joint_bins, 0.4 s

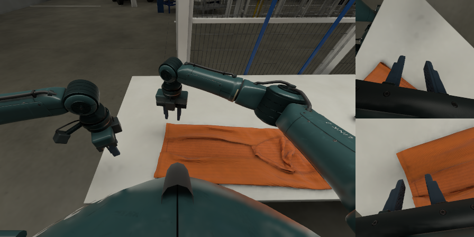R joints 75 6 -80 72 74 -93 -107, 499 20 914, 0 1 -100, -15 -99 -1, 39. L joints 83 59 -92 129 82 -87 6, 343 208 935, 0 1 -100, 90 43 0, 37. Torso joints 410. Base. Head 0 48. Camera 108 0 1336, 67 0 -74, 0 -100 0

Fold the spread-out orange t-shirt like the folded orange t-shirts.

127 120 126 111 125 133 116 91 124 105 123 132 120 129 209 94 128 128 128 128 128 128
